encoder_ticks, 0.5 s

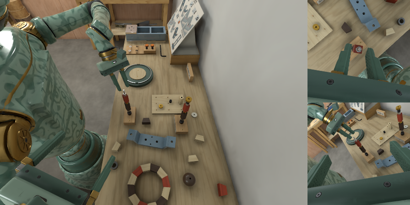R joints -2 50 73 136 -85 111 -31, 261 -328 391, 54 78 -33, 73 -62 -28, 110. L joints 102 25 -83 122 -118 83 4, 380 -32 245, 15 -45 -88, -95 -32 1, 27. Torso joints 339. Base. Camera 367 -473 705, 19 56 -81, 95 -32 0
2027,2620,2882,3600,1080,3314,1697,110,3203,2336,1106,3433,707,2996,2090,27,339,0,0,2048

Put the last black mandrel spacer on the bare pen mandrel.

2028,2620,2883,3601,1080,3313,1698,110,3245,2315,1100,3241,707,3030,2089,27,339,0,0,2048
